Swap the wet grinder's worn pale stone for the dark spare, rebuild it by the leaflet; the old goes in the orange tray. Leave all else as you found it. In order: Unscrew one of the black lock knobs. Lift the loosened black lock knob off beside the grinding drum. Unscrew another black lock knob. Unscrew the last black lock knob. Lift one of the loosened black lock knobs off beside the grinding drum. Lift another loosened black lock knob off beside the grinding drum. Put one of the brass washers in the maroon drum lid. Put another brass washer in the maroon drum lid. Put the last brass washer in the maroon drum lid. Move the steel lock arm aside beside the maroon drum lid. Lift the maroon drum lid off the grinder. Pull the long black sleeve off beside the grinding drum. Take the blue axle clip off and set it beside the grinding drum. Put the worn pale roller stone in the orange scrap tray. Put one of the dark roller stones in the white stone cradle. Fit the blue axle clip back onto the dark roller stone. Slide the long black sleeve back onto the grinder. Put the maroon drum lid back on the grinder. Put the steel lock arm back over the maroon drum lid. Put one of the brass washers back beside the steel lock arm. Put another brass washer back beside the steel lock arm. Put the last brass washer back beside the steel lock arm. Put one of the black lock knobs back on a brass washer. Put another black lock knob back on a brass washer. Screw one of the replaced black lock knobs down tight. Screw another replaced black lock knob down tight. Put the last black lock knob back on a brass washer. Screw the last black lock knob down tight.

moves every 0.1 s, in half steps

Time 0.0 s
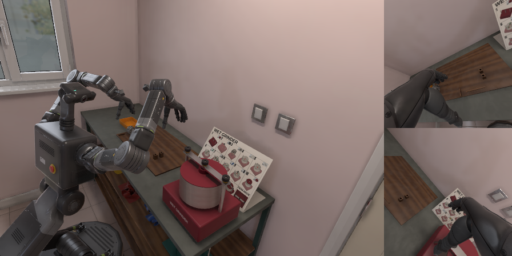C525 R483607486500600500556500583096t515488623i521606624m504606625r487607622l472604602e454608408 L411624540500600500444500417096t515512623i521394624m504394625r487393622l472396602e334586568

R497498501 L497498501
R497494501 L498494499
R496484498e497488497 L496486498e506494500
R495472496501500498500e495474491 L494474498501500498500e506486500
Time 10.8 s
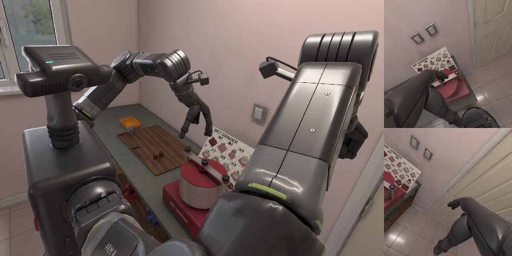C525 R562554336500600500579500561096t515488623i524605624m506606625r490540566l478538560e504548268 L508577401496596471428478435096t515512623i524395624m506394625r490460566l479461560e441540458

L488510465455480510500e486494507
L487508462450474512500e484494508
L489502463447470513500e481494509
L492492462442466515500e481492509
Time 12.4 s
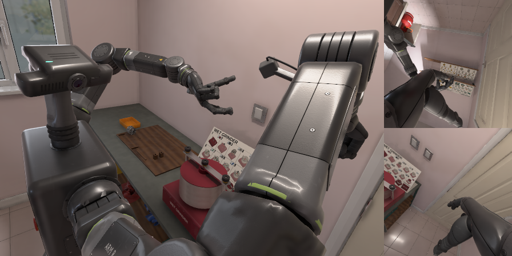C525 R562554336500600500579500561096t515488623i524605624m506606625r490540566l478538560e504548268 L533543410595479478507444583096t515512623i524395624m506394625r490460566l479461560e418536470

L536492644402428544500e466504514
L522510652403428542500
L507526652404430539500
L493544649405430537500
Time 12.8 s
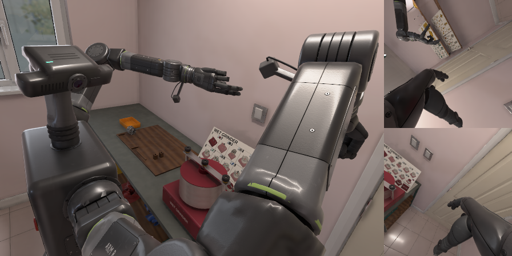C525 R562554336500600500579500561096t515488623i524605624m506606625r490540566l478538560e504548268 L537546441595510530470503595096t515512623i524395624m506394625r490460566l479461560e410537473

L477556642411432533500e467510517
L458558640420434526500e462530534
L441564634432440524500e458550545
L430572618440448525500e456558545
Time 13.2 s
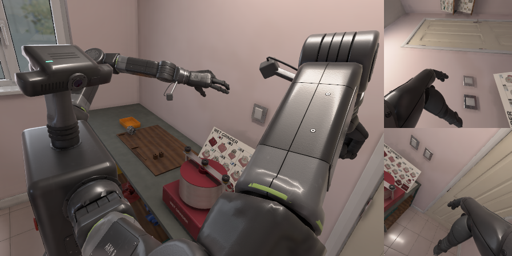C525 R562554336500600500579500561096t515488623i524605624m506606625r490540566l478538560e504548268 L526564476563559550423542548096t515512623i524395624m506394625r490460566l479461560e402543479

L420582599445452529500e456556538
L416584574450460532500e457552532
L413584553452466532500e457550526
L416576537457472532500e459544520
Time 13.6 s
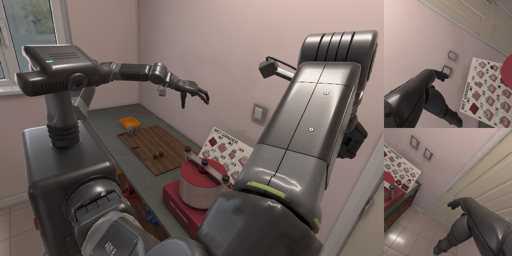C525 R562554336500600500579500561096t515488623i524605624m506606625r490540566l478538560e504548268 L508581489536585538407535512096t515512623i524395624m506394625r490460566l479461560e391555487

L421568524460478529500e463540515
L423562514463482528500e465536512
L430552506468486526500e471532508
L439540501474488522500e476526505
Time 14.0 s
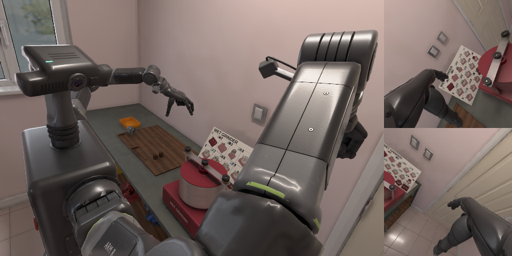C525 R562554336500600500579500561096t515488623i524605624m506606625r490540566l478538560e504548268 L489597492511598513401513489096t515512623i524395624m506394625r490460566l479461560e384564489

L450532497477492519500e479522504
L459524494481494514500e484516502
L469518496487496512500e488512502
L479510498493498508500
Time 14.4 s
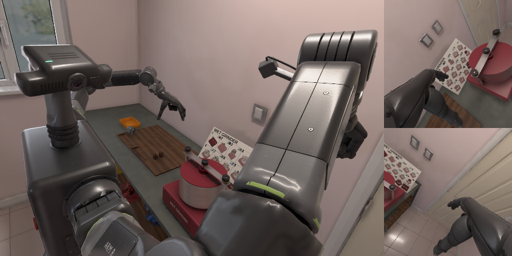C525 R562554336500600500579500561096t515488623i524605624m506606625r490540566l478538560e504548268 L480602490501600501401501484096t515512623i524395624m506394625r490460566l479461560e379568490

L492504499496500505500
hold
L499498502500500500500
L499498502
hold
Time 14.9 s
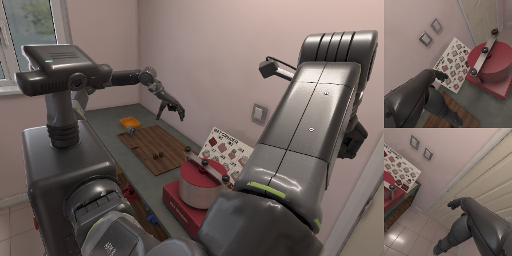C525 R562554336500600500579500561096t515488623i524605624m506606625r490540566l478538560e504548268 L480602490500600500401500484096t515512623i524395624m506394625r490460566l479461560e379568490

R500498500
R499500497502502501500
R500500494506504502500
R500502489508508506500
R500504485512510507500
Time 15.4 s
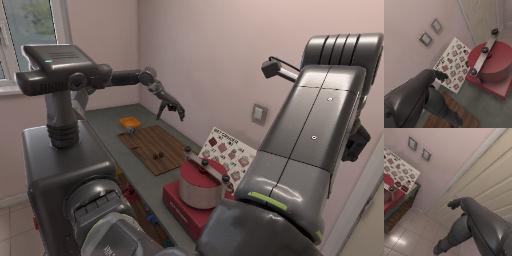C525 R562555335498600504581499558096t515488623i524605624m506606625r490540566l478538560e504550267 L480602490500600500401500484096t515512623i524395624m506394625r490460566l479461560e379568490

R499504480514512508500
R498506478517516511500
R498510478522518515500
R498512478525518519500
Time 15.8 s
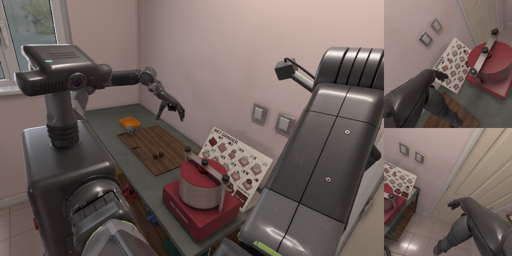C525 R561556331491598518587499549096t515488623i524605624m506606625r490540566l478538560e505557263 L480602490500600500401500484096t515512623i524395624m506394625r490460566l479461560e379568490

R500514478527520520500e504548480
R501516483528520522500e509550484
R497518490531518526500e514560486
R499520497532518528500
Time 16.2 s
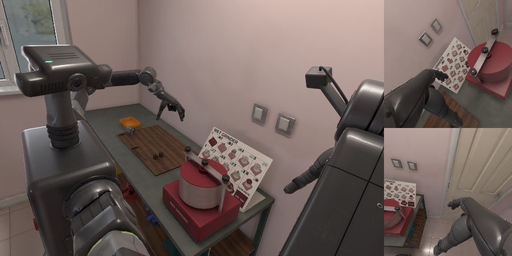C525 R561560327479588542593505536096t515488623i524605624m506606625r490540566l478538560e507570259 L480602490500600500401500484096t515512623i524395624m506394625r490460566l479461560e379568490

R500520506530516532500
R499518517531514534500
R499516530529512536500
R499518545526508537500e538558524
